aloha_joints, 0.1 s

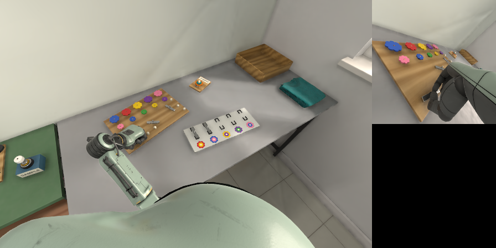R joints -70 12 110 -40 -102 56, 369 420 21, 8 0 -100, 100 -4 8, 0, tips 22 44 128, 25 65 130, 8 53 88, -13 49 79. Torso joints 570. Base. Head 24 54. Camera 97 30 740, 54 24 -81, 41 -91 0
[-1.222, 0.205, 1.914, -0.706, -1.787, 0.985, 0.00, 0.022, 0.044, 0.128, 0.025, 0.065, 0.130, 0.008, 0.053, 0.088, -0.013, 0.049, 0.079, 0.570, 0.000, 0.000, 0.000, 0.420, 0.944]

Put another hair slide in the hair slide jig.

[-1.222, 0.206, 1.915, -0.706, -1.789, 0.984, 0.00, 0.023, 0.051, 0.125, 0.026, 0.060, 0.127, 0.008, 0.053, 0.084, -0.013, 0.048, 0.075, 0.570, 0.000, 0.000, 0.000, 0.419, 0.944]
